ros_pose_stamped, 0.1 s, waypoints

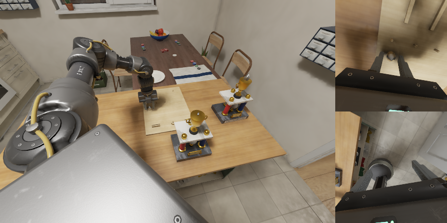R 527 -352 264, 0 0 -100, 0 -100 0, 110. L 480 527 30, 0 0 -100, 79 -61 0, 40. Base. Head 41 48. Camera 110 52 639, 51 44 -74, 65 -76 0
right_pose: {position: {x: 0.5274, y: -0.3516, z: 0.2644}, orientation: {x: -1.000, y: 0.000, z: 0.001, w: 0.000}}
right_gripper: {position: 0.1100}
left_pose: {position: {x: 0.4798, y: 0.5273, z: 0.0297}, orientation: {x: 0.897, y: 0.441, z: 0.000, w: 0.001}}
left_gripper: {position: 0.0397}
base: {forward: 0.0000, left: 0.0000, turn_left: 0.000}
head: {pan: 0.711, tilt: 0.834}

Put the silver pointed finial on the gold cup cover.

right_pose: {position: {x: 0.5274, y: -0.3520, z: 0.2648}, orientation: {x: -1.000, y: 0.000, z: 0.000, w: 0.000}}
left_pose: {position: {x: 0.4797, y: 0.5271, z: 0.0236}, orientation: {x: 0.897, y: 0.441, z: 0.005, w: 0.000}}
left_gripper: {position: 0.0392}
head: {pan: 0.706, tilt: 0.833}
